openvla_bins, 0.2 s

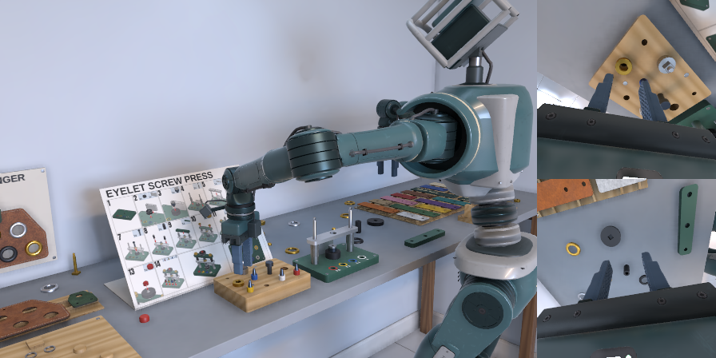R 397 -24 1625, 4 97 22, 62 15 -77, 45. L -60 205 1159, 3 97 23, 40 -23 89, 39. Base. Camera 540, -3 -97 -22

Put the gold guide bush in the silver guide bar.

146 122 150 128 128 128 104 123 135 129 128 123 127 91 128 128 128
